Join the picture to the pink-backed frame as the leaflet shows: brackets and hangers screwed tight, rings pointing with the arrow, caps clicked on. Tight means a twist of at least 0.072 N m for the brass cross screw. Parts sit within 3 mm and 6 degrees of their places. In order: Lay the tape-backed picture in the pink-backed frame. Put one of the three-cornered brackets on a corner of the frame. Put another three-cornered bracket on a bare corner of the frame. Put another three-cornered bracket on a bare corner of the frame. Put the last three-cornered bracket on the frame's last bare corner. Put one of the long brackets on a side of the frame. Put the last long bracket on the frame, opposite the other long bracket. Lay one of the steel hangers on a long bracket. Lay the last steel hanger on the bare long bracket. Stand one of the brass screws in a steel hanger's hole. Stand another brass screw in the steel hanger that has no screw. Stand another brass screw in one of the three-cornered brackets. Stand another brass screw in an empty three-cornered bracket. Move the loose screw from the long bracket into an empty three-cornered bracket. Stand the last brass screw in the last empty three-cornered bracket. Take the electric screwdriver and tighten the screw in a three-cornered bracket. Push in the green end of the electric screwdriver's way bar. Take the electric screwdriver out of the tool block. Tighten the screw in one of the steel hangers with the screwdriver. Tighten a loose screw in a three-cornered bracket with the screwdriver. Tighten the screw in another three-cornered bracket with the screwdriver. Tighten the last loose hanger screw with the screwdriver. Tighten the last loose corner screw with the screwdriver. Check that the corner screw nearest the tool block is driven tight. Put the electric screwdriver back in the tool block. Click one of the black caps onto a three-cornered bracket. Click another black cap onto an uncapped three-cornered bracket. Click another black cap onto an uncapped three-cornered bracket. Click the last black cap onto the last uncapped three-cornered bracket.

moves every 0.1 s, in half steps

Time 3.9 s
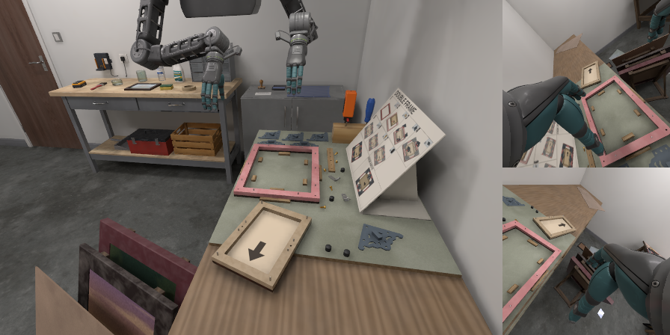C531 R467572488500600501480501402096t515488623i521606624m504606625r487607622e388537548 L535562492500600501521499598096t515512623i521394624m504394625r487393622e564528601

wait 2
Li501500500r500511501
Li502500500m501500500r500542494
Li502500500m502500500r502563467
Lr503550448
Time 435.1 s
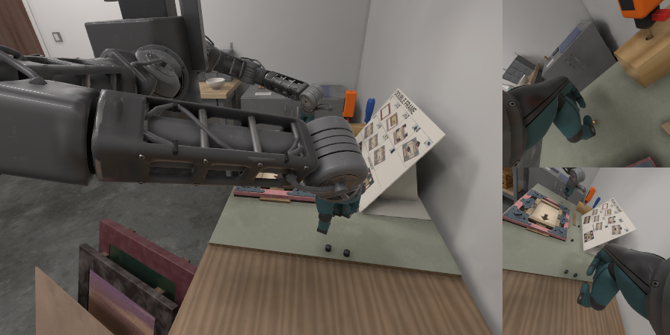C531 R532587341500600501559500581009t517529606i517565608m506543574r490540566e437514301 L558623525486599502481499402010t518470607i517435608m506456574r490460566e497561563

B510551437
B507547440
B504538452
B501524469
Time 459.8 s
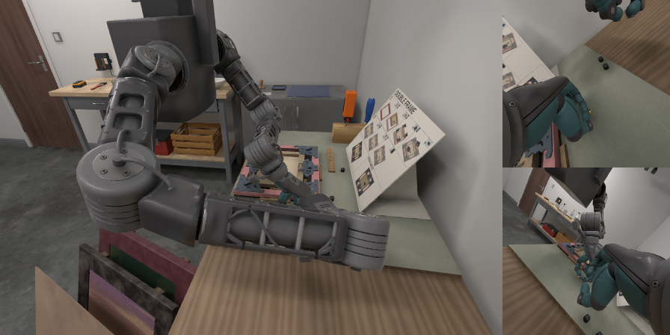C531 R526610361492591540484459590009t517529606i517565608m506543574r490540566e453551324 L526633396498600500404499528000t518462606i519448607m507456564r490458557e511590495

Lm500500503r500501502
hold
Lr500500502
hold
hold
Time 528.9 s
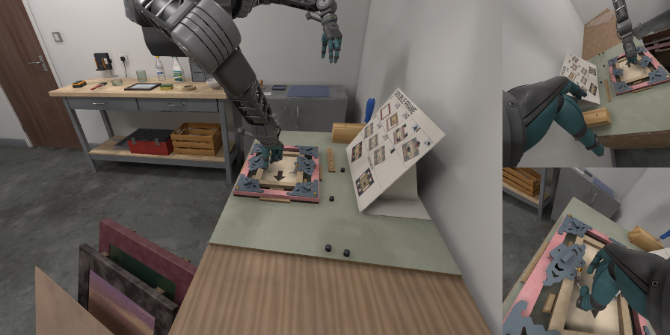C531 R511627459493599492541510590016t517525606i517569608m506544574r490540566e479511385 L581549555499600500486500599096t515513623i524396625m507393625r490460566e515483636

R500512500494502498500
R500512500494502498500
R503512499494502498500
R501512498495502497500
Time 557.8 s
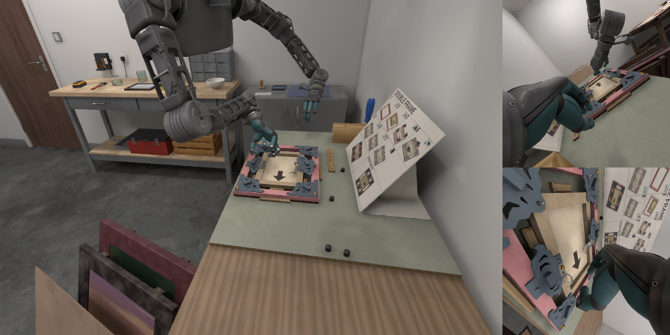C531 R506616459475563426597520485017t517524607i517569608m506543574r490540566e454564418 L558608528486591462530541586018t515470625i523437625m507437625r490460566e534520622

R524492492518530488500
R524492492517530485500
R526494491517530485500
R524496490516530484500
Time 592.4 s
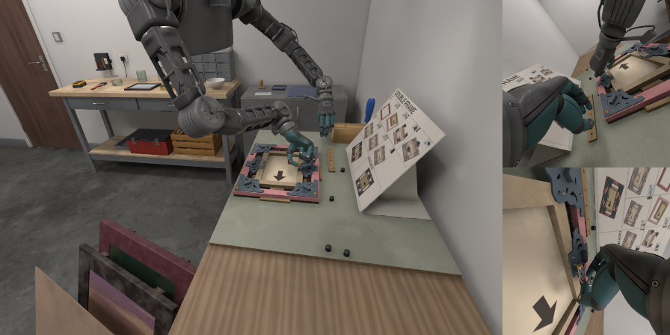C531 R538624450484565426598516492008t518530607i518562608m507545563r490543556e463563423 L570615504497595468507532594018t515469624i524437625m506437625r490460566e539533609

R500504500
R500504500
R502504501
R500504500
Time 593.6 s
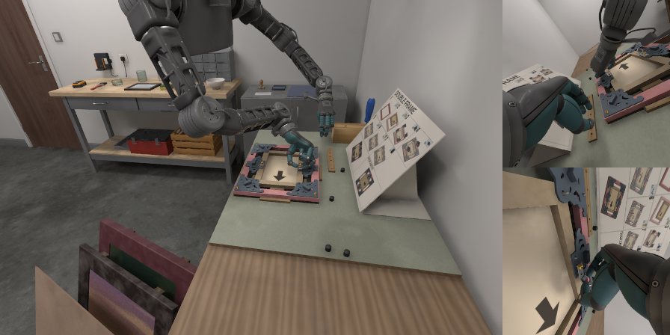C531 R538625450484565426599515492008t518530607i518562608m507545563r490543556e463563423 L570615504497595468507532594018t515469624i524437625m506437625r490460566e539533609

R500502500497500493500
R499504502497500491500t499504497i501495498
R499504502498500489500
R499504502498500489500
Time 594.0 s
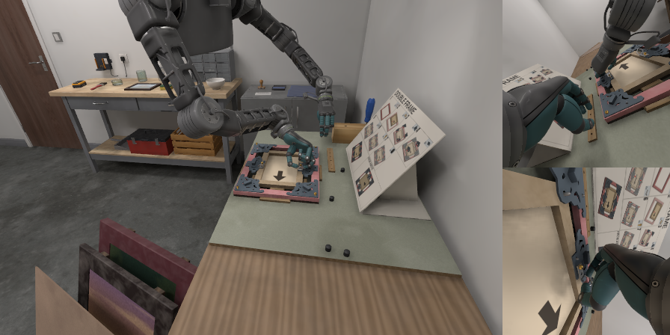C531 R539626450489565425599508492008t517530607i518562608m507545563r490543556e462563423 L570615504497595468507532594018t515469624i524437625m506437625r490460566e539533609

R497504501498500492500
R497504501498500492500
hold
R500502500499500494500
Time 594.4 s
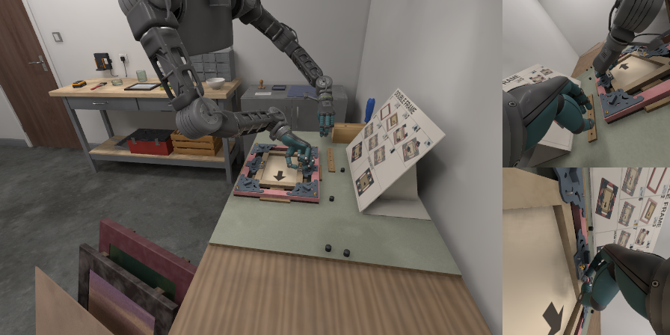C531 R538627450492565424600503492008t517531606i518563609m507545563r490543556e461564423 L570615504497595468507532594018t515469624i524437625m506437625r490460566e539533609

R500500500499500497500
R500500500
hold
hold
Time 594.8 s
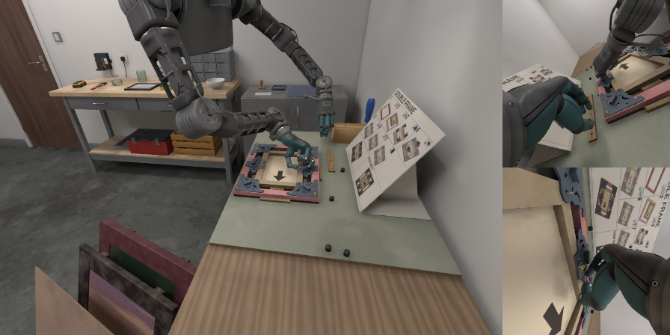C531 R538627450492565424600502492008t517531606i518563609m507545563r490543556e461564423 L570615504497595468507532594018t515469624i524437625m506437625r490460566e539533609

Rt500502499i500497498
Rt501500500i500499500
Rt500498500i500502500
Rt500495501i500505500
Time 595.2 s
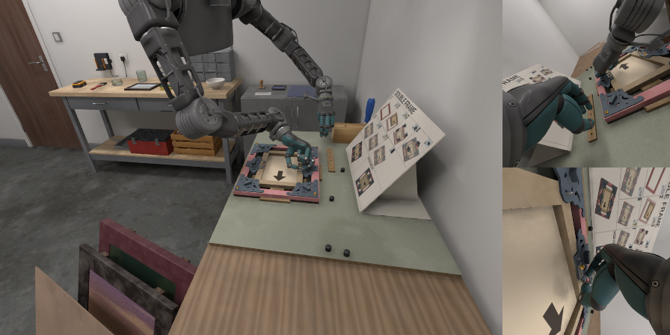C531 R538627450492565424600502492010t517529607i518564609m507545563r490543556e461564423 L570615504497595468507532594018t515469624i524437625m506437625r490460566e539533609

Rt499494500i499507500m500499503r500499502
Rt500497500i500504500m500499507r500498506
Ri500502499m500499508r500497507
Ri500500499m500500506r500498506
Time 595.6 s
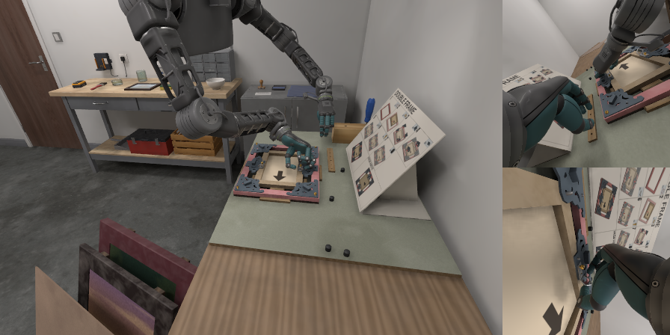C531 R538627450492565424600502492016t517525607i517569608m507543570r490540562e461564423 L570615504497595468507532594018t515469624i524437625m506437625r490460566e539533609

Rm500500505r500499504
hold
hold
Rr500500501
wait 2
R500498500
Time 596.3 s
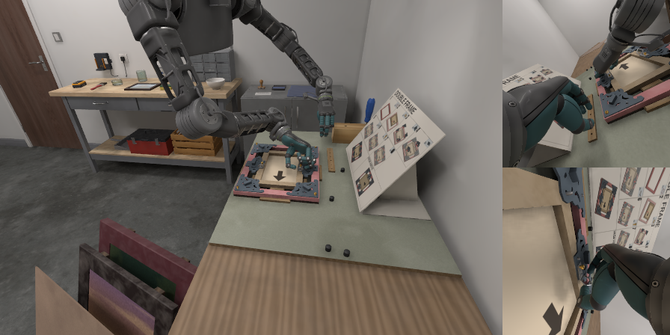C531 R538627450492565424600502492016t517525607i517569608m507543574r490540566e461564424 L570615504497595468507532594018t515469624i524437625m506437625r490460566e539533609

R500494500
R500490500
R501488503
R501482503
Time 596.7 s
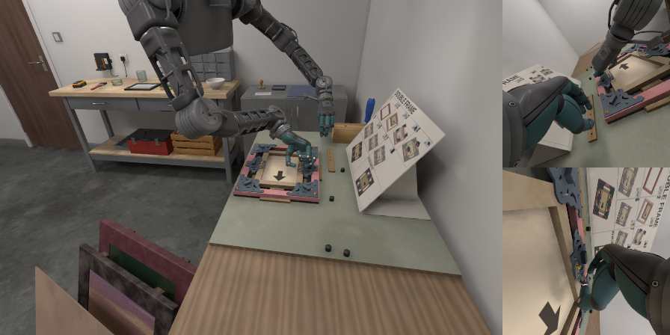C531 R538624451492565424600502492016t517525607i517569608m507543574r490540566e461564423 L570615504497595468507532594018t515469624i524437625m506437625r490460566e539533609

R501476506
R501472506
R501470506e507494493
R501476503e507494493
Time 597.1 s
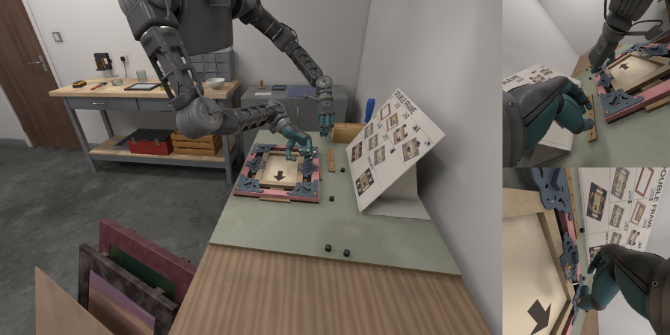C531 R539619452493565424600502492016t517525607i517569608m507543574r490540566e462563422 L570615504497595468507532594018t515469624i524437625m506437625r490460566e539533609

Re505496496
R500498500
hold
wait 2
R500488500 L500488500t500513500i500488500m500487500
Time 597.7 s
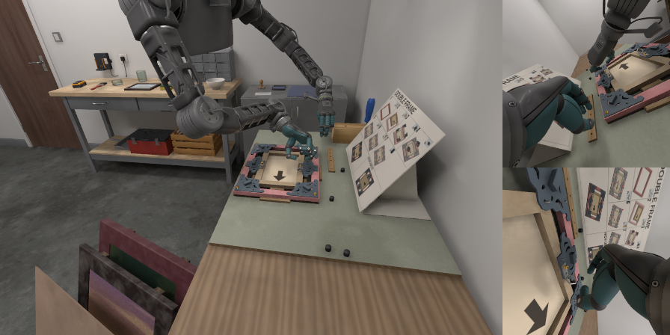C531 R539618452492565424600502492016t517525607i517569608m507543574r490540566e462563422 L570615504497595468507532594018t515469624i524437625m506437625r490460566e539533609

R500476500 L500474500t500525500i500478500m500479500
R501464498 L502456504t500526500i500475500m500474500
R502458497 L503442507500498500500i500483500m500483500
R508448488503500499500 L505426521506496499500
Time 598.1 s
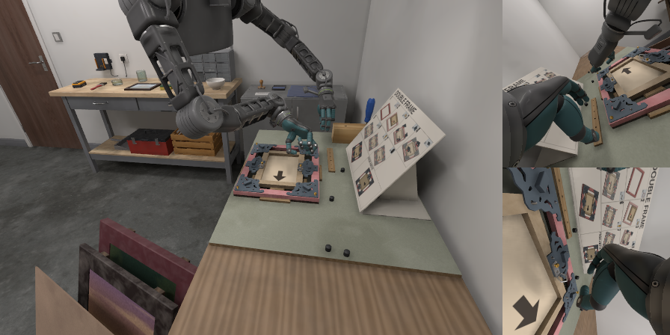C531 R539611451493565424600502492016t517525607i517569608m507543574r490540566e462562420 L570607505498595468507532594070t515496624i524411626m506410625r490460566e540527612

R512440475506496499500 L508414534510494500500
R512432450513492499500 L511408551512492501500
R504428433517488500500e472464416 L512410561512492501500
R491426421522486500500e454454404 L513414567513492502500
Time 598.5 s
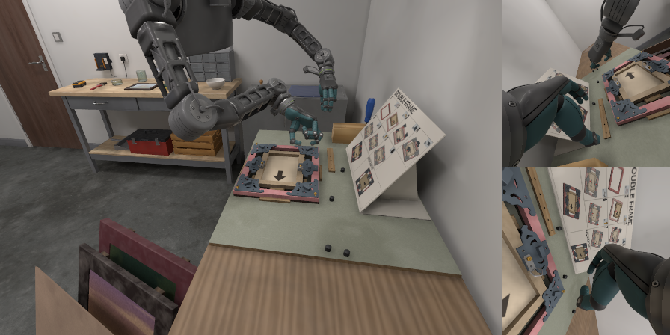C531 R541598443497571430600502498016t517525607i517569608m507543574r490540566e459557408 L572589515500597475502525597075t515498624i524409626m506408625r490460566e538511622

R481428417524486500500e436446401 L517414572514490500500
R472432413526484501500e421438403 L517416574514490500500
R465436413526484501500e413428407 L516420576515492503500
R459438414525484502500 L518422577515492503500
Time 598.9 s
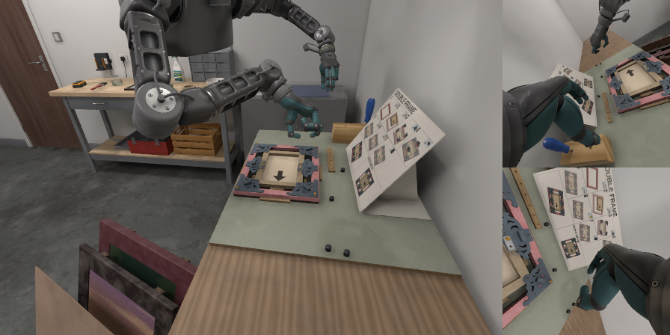C531 R536584426504583444600502509016t517525607i517569608m507543574r490540566e444544388 L576572530501599486495514599075t515498624i524408626m506408625r490460566e531494630

R456440415525484502500 L518424580515490503500
R454442415525484502500 L519424583513490502500
R449444415525484505500 L517428579513492502500
R448446416524484507500 L516436569512494501500
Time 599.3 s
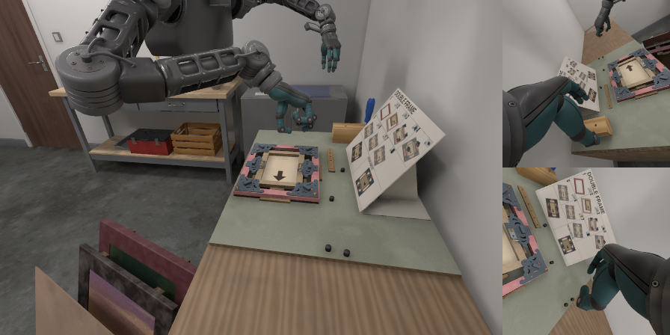C531 R526572409507591460598501521016t517525607i517569608m507543574r490540566e422522374 L580556547500600495488505599075t515498624i524408626m506408625r490460566e520480634

R445448417524484507500 L513450555509496501500
R443450420524484507500 L506472533
R442452422526484508500 L501492513502498501500
R440454425526484508500
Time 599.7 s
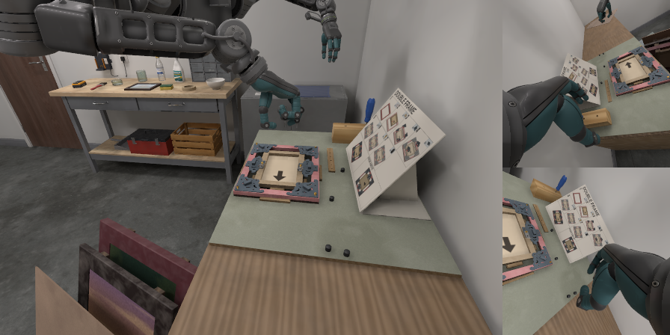C531 R515562393506597477594501533016t517525607i517569608m507543574r490540566e404496373 L581549555500600499486501599075t515498624i524408626m506408625r490460566e515475635

R439456430523486509500
R433458435522486510500 L501500498
R427460441522486510500
R424466456522488507500e457458531
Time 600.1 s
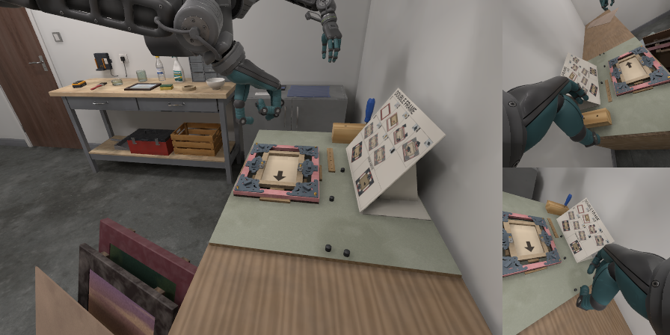C531 R501553380502600493591501542016t517525607i517569608m507543574r490540566e393479379 L581549555500600499486501599075t515498624i524408626m506408625r490460566e516475635

R431476473515490506500
R455488489509494504500
R481496497
hold
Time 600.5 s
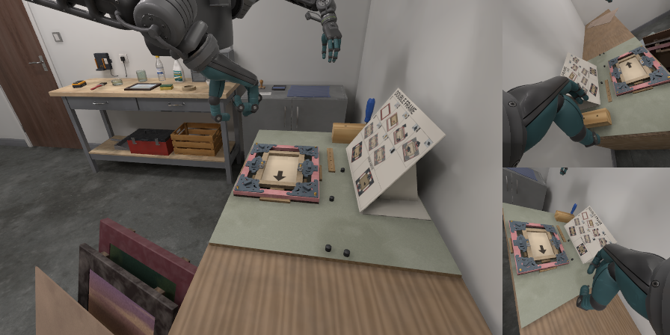C531 R491549377500600500589499546016t517525607i517569608m507543574r490540566e388475383 L581549555500600499486501599075t515498624i524408626m506408625r490460566e516475635

hold
hold
hold
B499504496
B497511490
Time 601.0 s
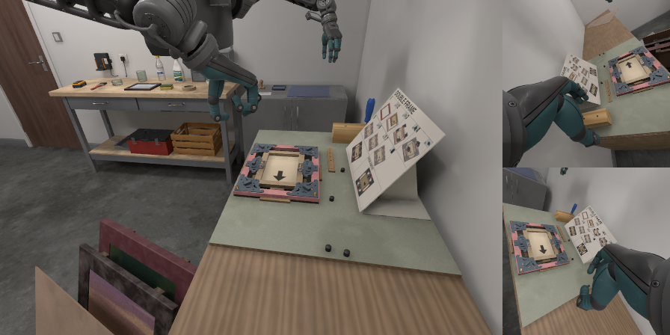C531 R490549377500600500589500546016t517525607i517569608m507543574r490540566e387475384 L582549555500600499487501599075t515498624i524408626m506408625r490460566e516475635

B495518483
B493525477
B491531471
B488537465
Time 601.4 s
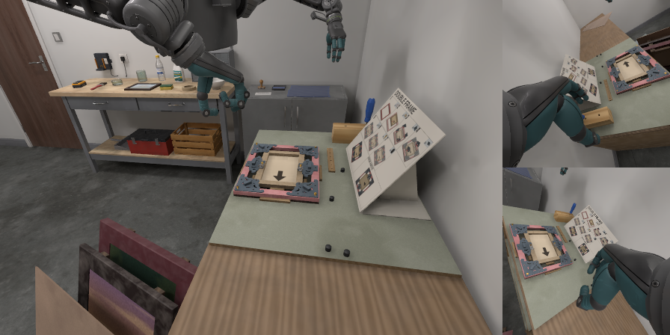C531 R483549386500600501592500539016t517525607i517569608m507543574r490540566e382475398 L587549557500600499494501600075t515498624i524408626m506408625r490460566e526475640

B485543460
B482549455
B479553451
L501500503 B475556447
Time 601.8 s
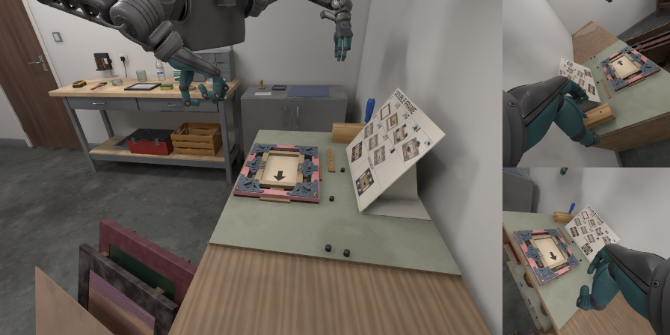C531 R469549405500600501596500527016t517525607i517569608m507543574r490540566e371475428 L595549560500600500507500600075t515498624i524408626m506408625r490460566e545475651

B470559444
B466562441
B463563440
B459562438
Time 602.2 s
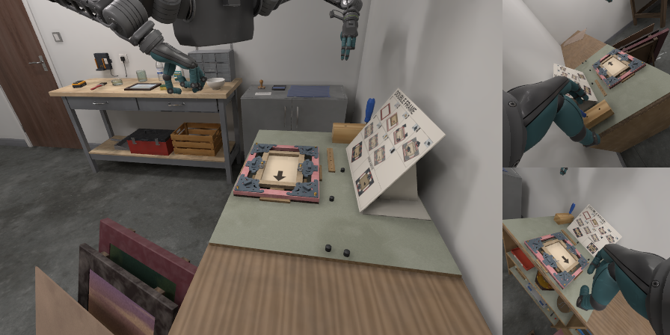C531 R452549434500600500599500510016t517525607i517569608m507543574r490540566e360475472 L602549566500600500524500597075t515498624i524408626m506408625r490460566e568475663

B456561437
B453559437
B451556439
B450552440
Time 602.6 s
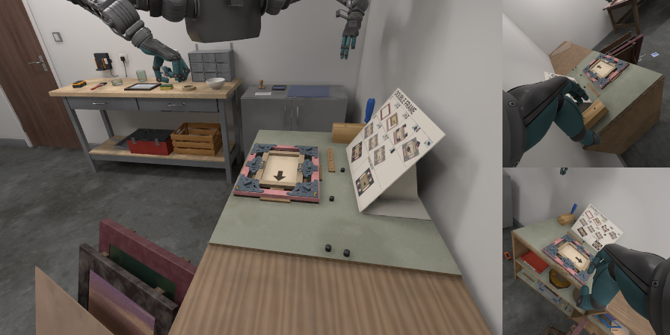C531 R433549469500600500600500492016t517525607i517569608m507543574r490540566e350475523 L605549572499600500541500591075t515498624i524408626m506408625r490460566e590475673

L500500500500500500500 B450548442
B451543445
B453538448
B456533452
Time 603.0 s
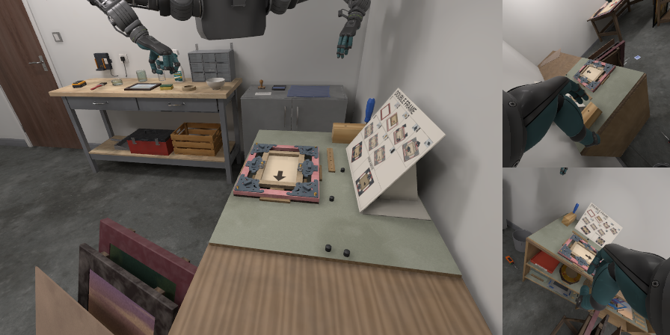C531 R418549503500600500597500476016t517525607i517569608m507543574r490540566e346475571 L604549577499600500555500584075t515498624i524408626m506408625r490460566e606475680

L499500497 B459528456
B463523462
B468519467
B474515473
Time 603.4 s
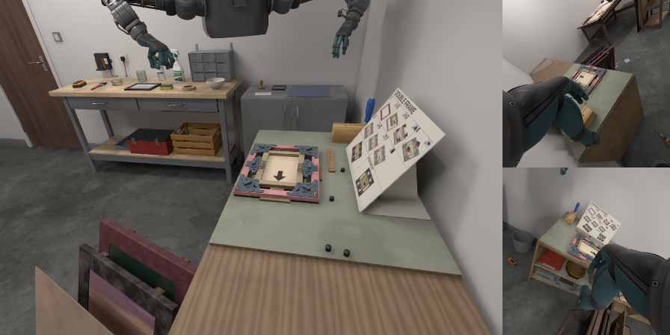C531 R409549527500600500594500466016t517525607i517569608m507543574r490540566e344475604 L602549581499600500564500577075t515498624i524408626m506408625r490460566e615475683

B479511479
B485507485
B492504491
hold
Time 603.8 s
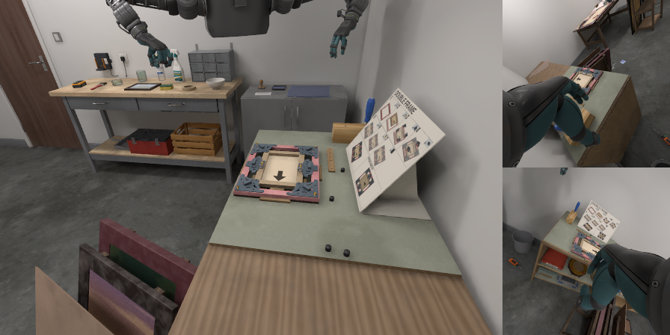C531 R406549536500600500593500462016t517525607i517569608m507543574r490540566e344475618 L600549582499600500567500575075t515498624i524408626m506408625r490460566e619475684

hold
hold
hold
hold
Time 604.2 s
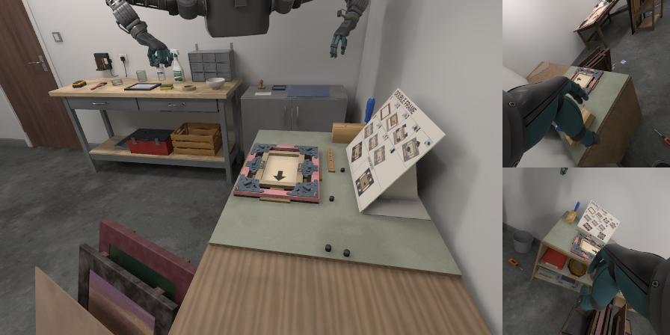C531 R406549535500600500593500463016t517525607i517569608m507543574r490540566e344475618 L600549582499600500566500575075t515498624i524408626m506408625r490460566e618475683

hold
Le498484496
Le497476493
Le497474491
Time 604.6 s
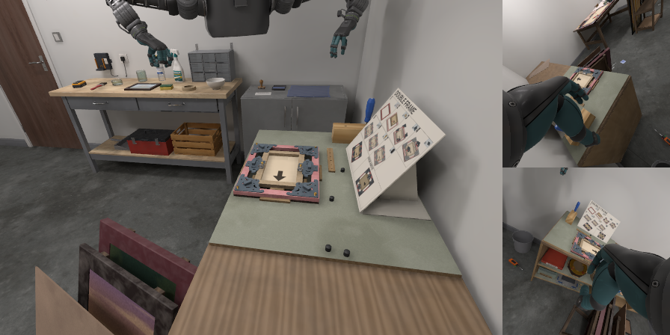C531 R406549535500600500593500463016t517525607i517569608m507543574r490540566e344475618 L600549582499600500566500575075t515498624i524408626m506408625r490460566e618473683

Le496474492
Le495472489
L495514511500494500500
L486536524500482500500
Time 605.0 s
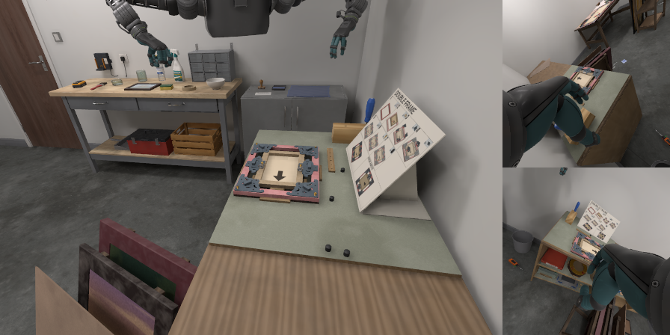C531 R406549535500600500593500463016t517525607i517569608m507543574r490540566e344475618 L600551583500600500564500577075t515498624i524408626m506408625r490460566e617467681

L477560540500472500500
L472574551500466500500
L470580555500464500500
L469580556500464500500
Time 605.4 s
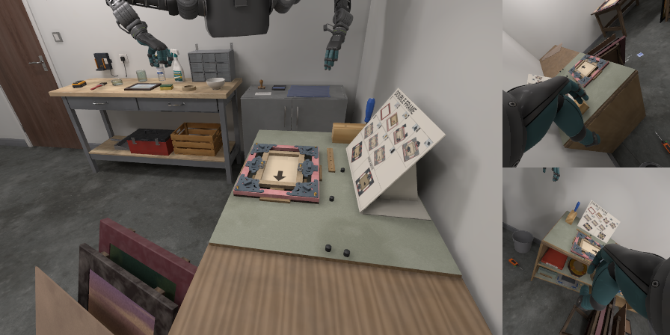C531 R406549536500600500593500463016t517525607i517569608m507543574r490540566e344475618 L594567594500600500544500590075t515498624i524408626m506408625r490460566e614460681

L468576554500464500500
L469574549499466502500e506468412
L470574547499466502500e517500417
L471578553500464500500
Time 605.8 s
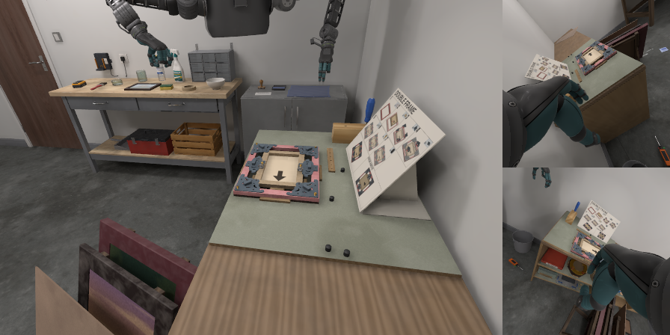C531 R406549535500600500593500463016t517525607i517569608m507543574r490540566e344475618 L588582604499600500519500598075t515498624i524408626m506408625r490460566e615454666

L469582556501462498500
L469584556499462497500
L469584556501462498500
L468588551500462500500
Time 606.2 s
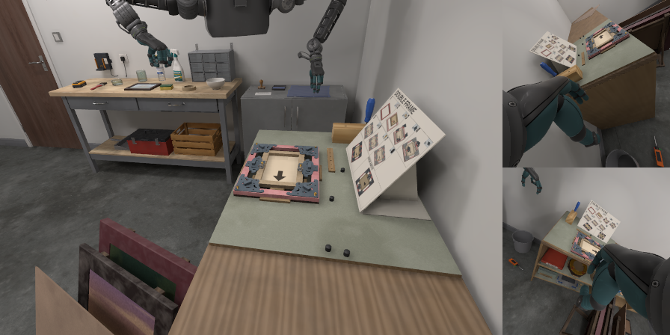C531 R406549536500600500593500463016t517525607i517569608m507543574r490540566e344475618 L581600616499600501492499600075t515498624i524408626m506408625r490460566e622472663

L466592542500462500500
L465598534501464498500
L465600530501466498500
L465602527500466500500
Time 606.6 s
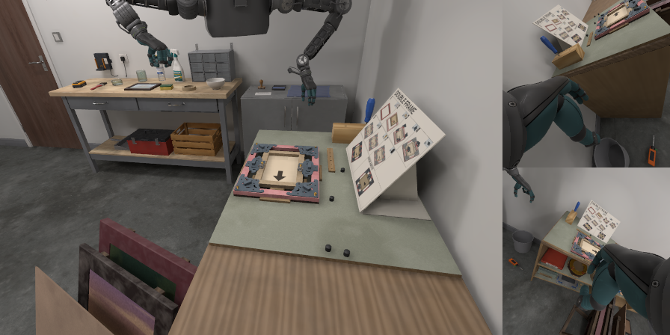C531 R406549535500600500593500463016t517525607i517569608m507543574r490540566e344475618 L574620623500600501467499594075t515498624i524408626m506408625r490460566e623502674

L464602524500464500500e451634558
L464602524500464500500
L466602525500466500500
L465602522500466500500
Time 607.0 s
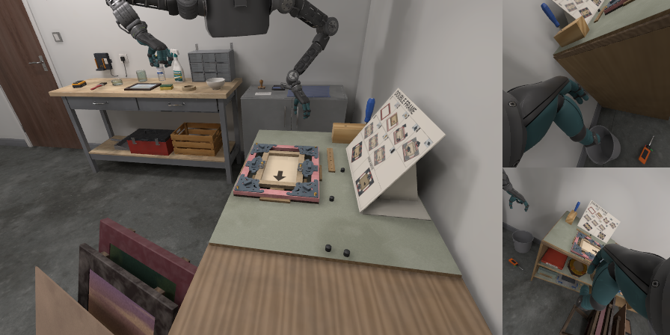C531 R406549536500600500593500463016t517525607i517569608m507543574r490540566e344475618 L567642629499600501444499583075t515498624i524408626m506408625r490460566e611528685

L465602522500466500500
L464602524500464500500
L464602524501466498500
L465602522501466498500e410578497
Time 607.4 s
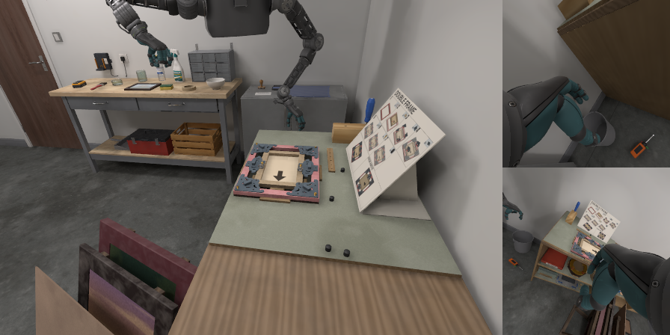C531 R406549536500600500593500463016t517525607i517569608m507543574r490540566e344475618 L560663634500600501425499566075t515498624i524408626m506408625r490460566e593547690

L467594521500468500500e416568489
L473580518500472500500
L480560515500478500500
L490530508
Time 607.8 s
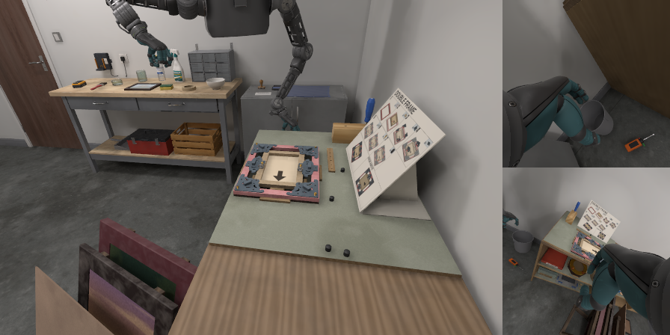C531 R406549536500600500593500463016t517525607i517569608m507543574r490540566e344475618 L555678638500600501414499551075t515498624i524408626m506408625r490460566e577559687

L498508503
hold
hold
L498500499
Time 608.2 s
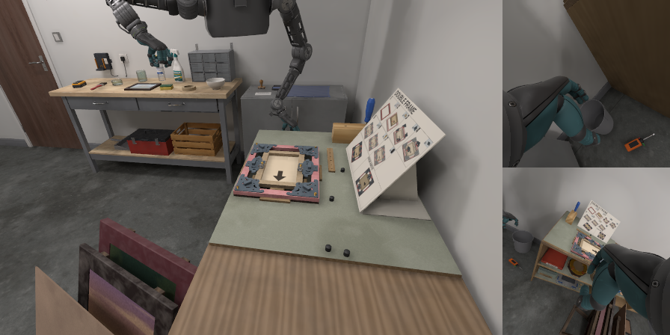C531 R406549536500600500593500463016t517525607i517569608m507543574r490540566e344475618 L555679638500600501414499551075t515498624i524408626m506408625r490460566e576560687

R500504500 L501504498
R500512500e500512500 L501512498e501512498
R500520500e500522500 L500520500e503522499
R500526500e500528500 L500526500e503528499
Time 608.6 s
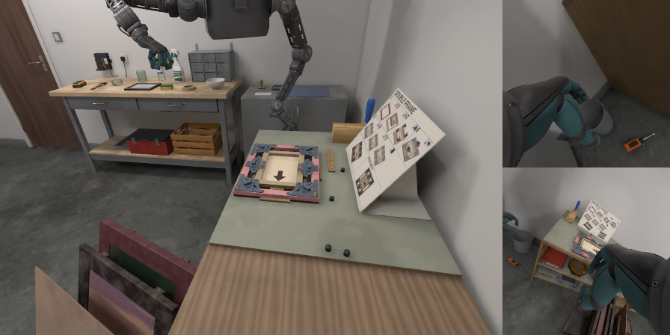C531 R406552535500600500593500463016t517525607i517569608m507543574r490540566e344478618 L555682638500600501414499551075t515498624i524408626m506408625r490460566e576562687

R500530500e500532500 L500530500e502532501
R500538500e500540500 L500538500e500538500
R500544500e500544500 L500544500e498544499
R500550500e501544498 L500550500e495546497
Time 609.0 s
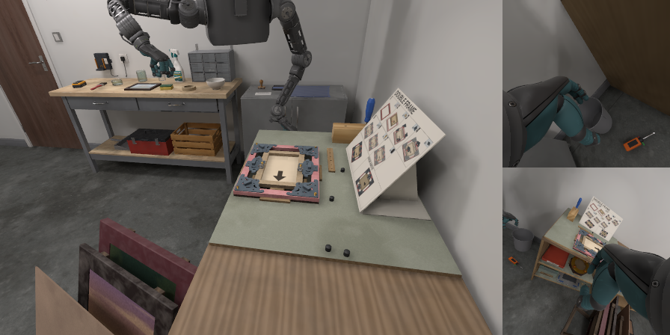C531 R406561535500600500593500463016t517525607i517569608m507543574r490540566e344485618 L555690638500600501414499551075t515498624i524408626m506408625r490460566e576570687

R500554500e499544497 L500554500e493548496
R500548500e500544500 L500548500e497546498
R500544500e500544500 L500544500e500544500
R500542500e500542500 L502542501e502542501
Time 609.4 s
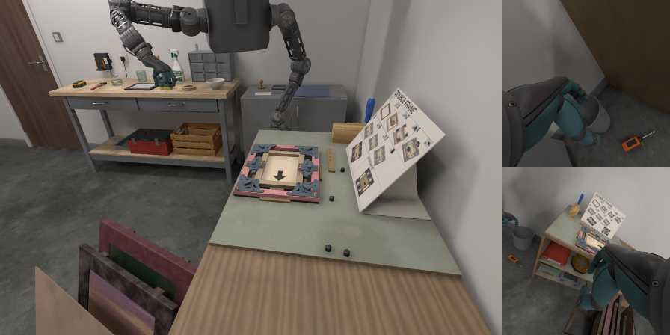C531 R406571535500600500593500463016t517525607i517569608m507543574r490540566e344495618 L555700638500600501414499551075t515498624i524408626m506408625r490460566e575579686

R500542500e500542500 L500542500e500542500
R500542500e500542500 L500542500e500542500
R500542500e500542500 L500540500e502542501
R500544500e500542500 L500542500e500542500
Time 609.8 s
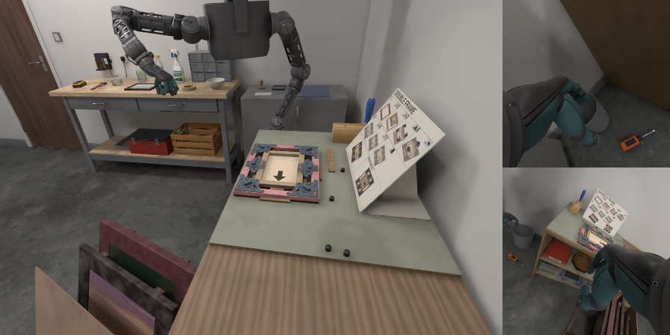C531 R406580535500600500593500463016t517525607i517569608m507543574r490540566e344503618 L555709638500600501414499551075t515498624i524408626m506408625r490460566e575588686

R500542500e500542500 L502542501e500542500
R500542500e500542500 L500544500e498544499
R500542500e500542500 L500542500e500544500
R500542500e499544502 L500540500e500542500
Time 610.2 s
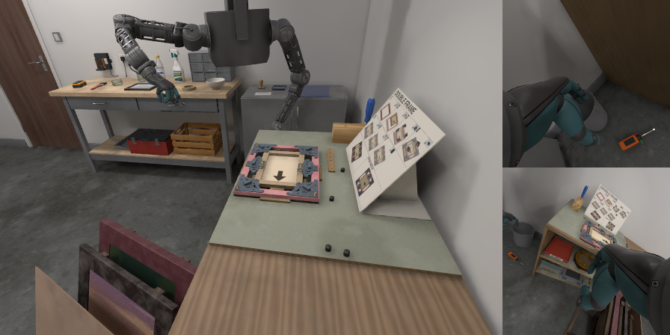C531 R406589535500600500593500463016t517525607i517569608m507543574r490540566e344512618 L555718638500600501414499551075t515498624i524408626m506408625r490460566e575597686

R500540500e500542500 L500540500e500540500
R500540500e500540500 L500542500e500542500
R500542500e500542500 L500542500e500544500
R500542500e500542500 L500540500e502542501
